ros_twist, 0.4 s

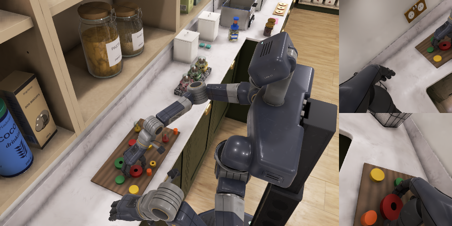R 491 181 26, 0 0 -100, 49 87 0, 56, tips 15 10 124, 24 81 125, 6 81 125, -10 40 66, -21 39 60. L 299 458 259, 0 0 -100, -100 0 0, 96, tips 15 12 123, 21 -106 124, 4 -106 125, -13 -107 122, -28 -104 102. Base. Camera 37 760 1047, 32 -66 -68, -90 -44 0

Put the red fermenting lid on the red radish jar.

right_twist: {linear: {x: -0.002, y: 0.000, z: 0.015}, angular: {x: 0.00, y: 0.00, z: 0.00}}
right_gripper: {position: 0.039}
right_thumb: {thumb_x: 0.002, thumb_y: 0.022, thumb_z: -0.003}
right_index: {index_x: -0.001, index_y: -0.017, index_z: -0.002}
right_middle: {middle_x: 0.000, middle_y: -0.013, middle_z: -0.002}
right_ring: {ring_x: 0.000, ring_y: 0.001, ring_z: -0.012}
right_little: {little_x: 0.002, little_y: 0.000, little_z: -0.011}
left_twist: {linear: {x: 0.000, y: 0.000, z: 0.000}, angular: {x: 0.00, y: 0.00, z: 0.00}}
left_gripper: {position: 0.096}
left_thumb: {thumb_x: 0.000, thumb_y: 0.000, thumb_z: 0.000}
left_index: {index_x: 0.000, index_y: 0.000, index_z: 0.000}
left_middle: {middle_x: 0.000, middle_y: 0.000, middle_z: 0.000}
left_ring: {ring_x: 0.000, ring_y: 0.000, ring_z: 0.000}
left_little: {little_x: 0.000, little_y: 0.000, little_z: 0.000}
cmd_vel: {linear: {x: 0.000, y: 0.000}, angular: {z: 0.000}}
